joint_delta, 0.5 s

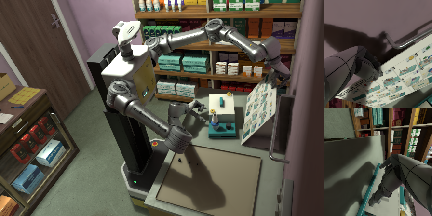R joints 71 33 -115 130 -20 -60 38, 430 78 34, 75 16 -64, -21 98 0, 74, tips 9 -10 133, 17 112 134, 7 47 81, -11 43 72. L joints 98 37 -86 63 90 -74 52, 809 131 253, -30 -3 -95, -95 -8 30, 0, tips 17 -44 133, 25 -56 135, 6 -57 135, -11 -46 60. Torso joints 665. Base. Camera 832 -1061 1168, -39 65 -65, 91 37 -18

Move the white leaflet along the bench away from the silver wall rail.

R499500500500499500500499t500500500i500500500m500500499r500500500 L516561505630495484573500t502469485i496518492m499515491r500501501 B500500500
